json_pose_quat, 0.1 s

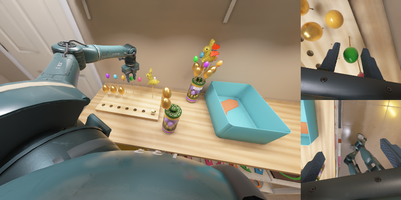R 409 -377 484, -1 0 -100, -70 -72 1, 110. L 506 536 176, 2 14 -99, 99 -17 -1, 42. Base. Head 37 46. Camera 94 49 599, 56 42 -72, 60 -80 0
{"right": {"position": [0.409, -0.377, 0.484], "rotation": [0.003, 0.926, -0.377, -0.003], "gripper": 0.110}, "left": {"position": [0.506, 0.536, 0.176], "rotation": [0.050, -0.762, -0.643, -0.053], "gripper": 0.042}, "base": [0.000, 0.000, 0.000], "head": [0.647, 0.801]}

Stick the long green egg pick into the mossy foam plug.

{"left": {"position": [0.507, 0.536, 0.172], "rotation": [0.049, -0.762, -0.643, -0.054]}}
